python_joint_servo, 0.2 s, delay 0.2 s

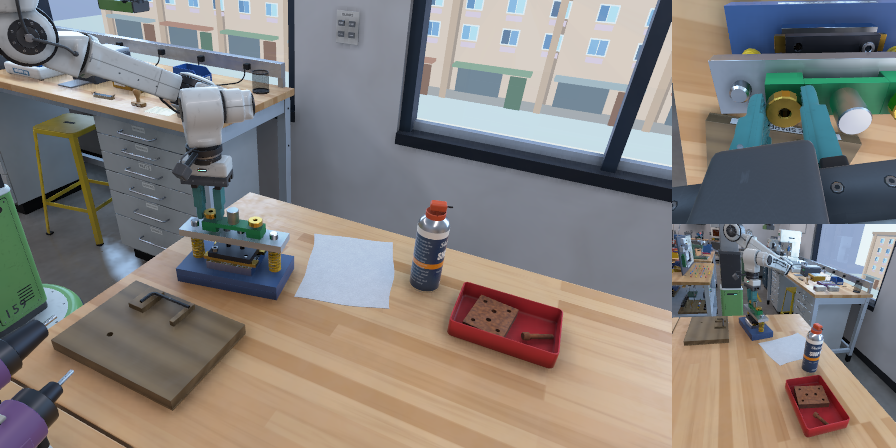R joints -65 63 85 113 -66 -104 -153, 713 34 155, 0 0 -100, 95 31 0, 29. Torso joints 593. Base. Camera 1278 -690 667, -31 80 -51, 92 38 4
arm.servo_j([-1.129, 1.092, 1.492, 1.980, -1.155, -1.821, -2.670])
arm.gripper.move(0.029)
torso.move(0.593)
base.move(0.000, 0.000, 0.000)

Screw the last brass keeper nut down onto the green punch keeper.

arm.servo_j([-1.128, 1.085, 1.484, 1.979, -1.152, -1.830, -2.710])
arm.gripper.move(0.023)
